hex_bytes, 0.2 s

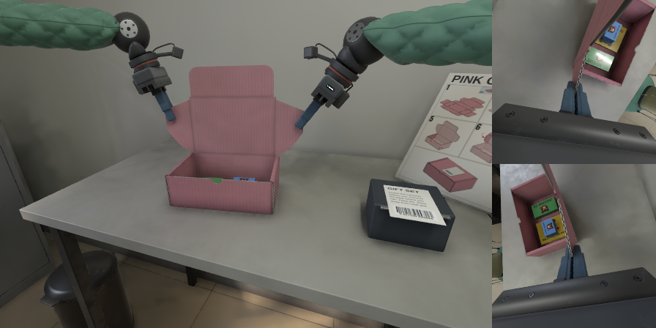R 128 151 604, -55 82 18, 33 1 94, 2. L -201 138 670, 34 94 -2, -4 -1 -100, 2. Base. Camera 321, -1 39 92, 100 3 0

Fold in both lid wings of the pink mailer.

81873980B6327F4A88FF181A8B48039177FE51FFF1800800800
